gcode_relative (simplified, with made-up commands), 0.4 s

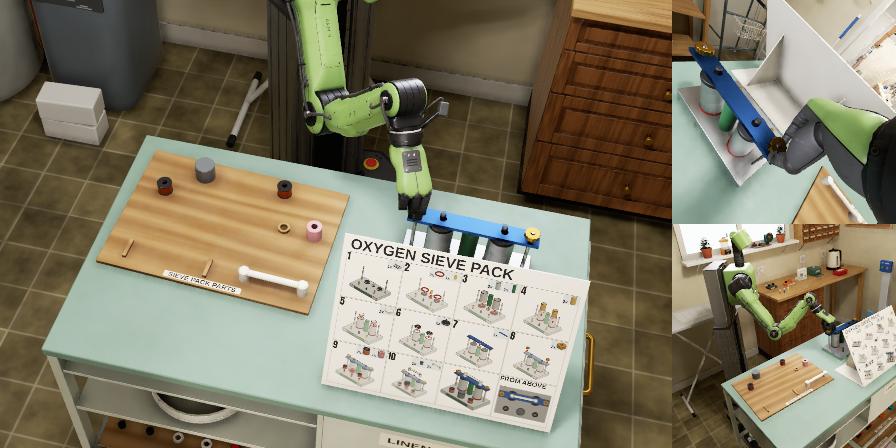R 581 -275 150, 0 0 -100, 91 -42 0, 9, tips 24 29 124, 15 65 124, 6 43 66, -10 40 59. Base. Camera 1392 -1108 1500, -49 39 -78, 58 81 4

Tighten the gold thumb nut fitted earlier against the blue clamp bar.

G91 G1 X0.2 Y0.7 Z-0.1 A0.0 B0.0 C0.0 S6.9
M100 (thumb) -3.8 -40.5 20.8
M100 (index) -7.9 39.3 20.9
